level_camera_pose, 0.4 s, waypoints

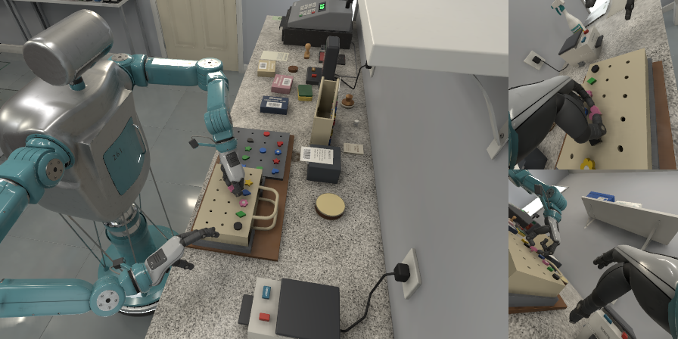R -132 705 408, 65 63 41, 52 -77 37, 96, tips 15 -12 123, 21 106 124, 4 106 125. L -68 765 652, -5 100 3, -54 -5 84, 10, tips 18 -29 107, 18 -63 108, 7 -44 65. Base. Camera 859, 0 72 70, 100 0 0
R467676352565563541552423537096t500500500i500500500m500500500 L483691413495600503446495584010t500500500i500500500m500500500 B500500500

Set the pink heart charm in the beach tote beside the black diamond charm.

L483693413491599505445491583006t500498498i501504498m500501501
